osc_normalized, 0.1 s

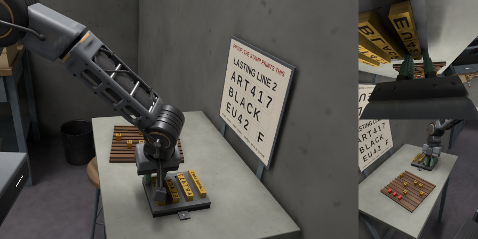R 525 79 901, -9 38 -92, -97 -24 -1, 23. Camera 512 -533 1369, 9 89 -45, 99 -6 8

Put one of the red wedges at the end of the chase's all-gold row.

[-0.002, 0.005, 0.031, 0.000, 0.000, 0.000, 0.37]
